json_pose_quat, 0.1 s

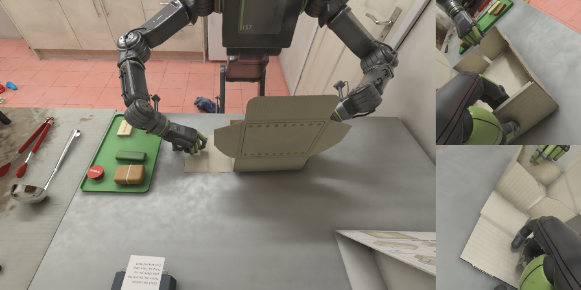R 498 -248 6, 1 12 -99, -1 99 12, 35, tips 15 13 110, 15 82 112, 6 44 74, -10 40 66, -22 39 60. L 472 120 45, 3 -13 -99, 2 99 -13, 1, tips 16 -40 124, 23 -57 124, 6 -56 124, -10 -44 55, -22 -42 50. Base. Camera 952 -154 588, -63 0 -77, -1 100 1
{"right": {"position": [0.498, -0.248, 0.006], "rotation": [0.003, -0.007, 0.998, 0.059], "gripper": 0.035, "thumb": [0.015, 0.013, 0.110], "index": [0.015, 0.082, 0.112], "middle": [0.006, 0.044, 0.074], "ring": [-0.010, 0.040, 0.066], "little": [-0.022, 0.039, 0.060]}, "left": {"position": [0.472, 0.120, 0.045], "rotation": [0.017, 0.009, 0.998, -0.064], "gripper": 0.001, "thumb": [0.016, -0.040, 0.124], "index": [0.023, -0.057, 0.124], "middle": [0.006, -0.056, 0.124], "ring": [-0.010, -0.044, 0.055], "little": [-0.022, -0.042, 0.050]}, "base": [0.000, 0.000, 0.000]}

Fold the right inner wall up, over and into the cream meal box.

{"right": {"position": [0.499, -0.248, 0.002], "rotation": [0.002, -0.007, 0.998, 0.059], "middle": [0.007, 0.044, 0.074], "ring": [-0.010, 0.040, 0.065], "little": [-0.021, 0.039, 0.059]}, "left": {"position": [0.470, 0.121, 0.032], "rotation": [0.002, 0.006, 0.998, -0.062], "gripper": 0.000, "thumb": [0.018, -0.063, 0.114], "index": [0.022, -0.048, 0.121], "middle": [0.006, -0.048, 0.120], "ring": [-0.010, -0.043, 0.056], "little": [-0.022, -0.041, 0.051]}}
